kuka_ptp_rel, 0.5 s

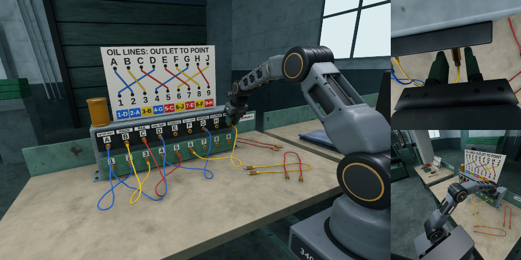R joints 96 38 74 4 43 -8, 5 -625 181, 0 -43 -90, -100 0 0, 31. Torso joints 499. Base. Camera 550 179 452, -38 -88 -30, -91 41 -5

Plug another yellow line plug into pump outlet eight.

PTP_REL {A1 5.48, A2 -13.19, A3 22.38, A4 19.72, A5 -2.04, A6 -44.20}
